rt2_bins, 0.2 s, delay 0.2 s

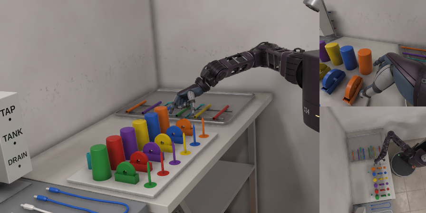R 437 -354 80, 41 48 -78, 76 -65 0, 51, tips 12 -4 104, 12 82 106, 5 37 62, -9 33 54, -18 33 48. Base. Camera 772 1078 555, -17 -94 -29, -98 20 -9

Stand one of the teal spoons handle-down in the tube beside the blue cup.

0 129 94 130 121 134 130 163 128 131 128 128 125 128 128 128 128 128 128 128 128 128 128 128 128 128
